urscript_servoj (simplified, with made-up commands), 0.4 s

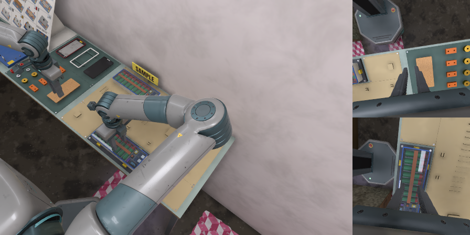R joints 106 13 -115 123 -88 64 16, 432 -7 51, 0 0 -100, 100 0 0, 40. L joints 111 67 -116 134 -89 80 -115, 433 338 89, 0 0 -100, 1 100 0, 22. Torso joints 682. Base. Camera 174 -385 949, 47 25 -84, 60 -80 9
right: servoj([1.8495, 0.2301, -2.0052, 2.1507, -1.5346, 1.1198, 0.2857])
right: rq_move(175)
left: servoj([1.9287, 1.1670, -2.0182, 2.3320, -1.5544, 1.3913, -2.0151])
left: rq_move(211)
set_torso([0.682])
set_base([0.000, 0.000, 0.0000])

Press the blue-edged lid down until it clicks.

right: servoj([2.0183, 0.3083, -1.8817, 2.1877, -1.3021, 1.2023, 0.1947])
right: rq_move(103)
left: servoj([1.9300, 1.1675, -2.0177, 2.3347, -1.5544, 1.3921, -2.0127])
set_base([0.000, 0.000, -0.0001])
